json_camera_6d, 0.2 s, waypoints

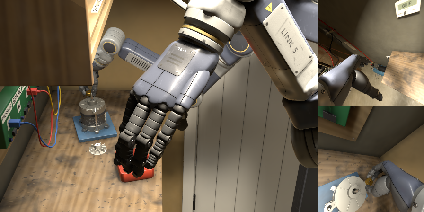R -244 -50 1544, 0 88 48, -79 -29 54, 16, tips 14 29 124, 25 61 125, 6 60 125, -10 40 61, -21 40 55. L -6 45 592, -7 85 53, 66 -36 66, 96, tips 15 12 123, 21 -106 124, 4 -106 125, -13 -107 122, -28 -104 102. Base. Camera 1678, 0 -88 -48
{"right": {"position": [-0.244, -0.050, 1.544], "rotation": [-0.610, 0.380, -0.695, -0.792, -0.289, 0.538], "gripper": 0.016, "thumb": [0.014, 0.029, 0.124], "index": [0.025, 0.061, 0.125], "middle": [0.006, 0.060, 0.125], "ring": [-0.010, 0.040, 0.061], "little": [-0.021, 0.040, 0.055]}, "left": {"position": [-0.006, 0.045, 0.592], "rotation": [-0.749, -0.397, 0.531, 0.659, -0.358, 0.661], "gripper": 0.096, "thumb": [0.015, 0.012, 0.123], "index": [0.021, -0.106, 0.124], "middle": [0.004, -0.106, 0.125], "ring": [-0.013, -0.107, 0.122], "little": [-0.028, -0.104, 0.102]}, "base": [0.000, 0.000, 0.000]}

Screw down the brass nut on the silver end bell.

{"right": {"position": [-0.244, -0.050, 1.543], "rotation": [-0.722, 0.337, -0.605, -0.692, -0.345, 0.634], "gripper": 0.018, "thumb": [0.014, 0.028, 0.124], "index": [0.024, 0.063, 0.125], "middle": [0.006, 0.063, 0.125], "ring": [-0.010, 0.041, 0.063], "little": [-0.020, 0.040, 0.056]}, "left": {"position": [-0.006, 0.045, 0.592], "rotation": [-0.749, -0.398, 0.530, 0.659, -0.359, 0.661], "gripper": 0.096, "thumb": [0.015, 0.012, 0.123], "index": [0.021, -0.106, 0.124], "middle": [0.004, -0.106, 0.125], "ring": [-0.013, -0.107, 0.122], "little": [-0.028, -0.104, 0.102]}, "base": [0.000, 0.000, 0.000]}
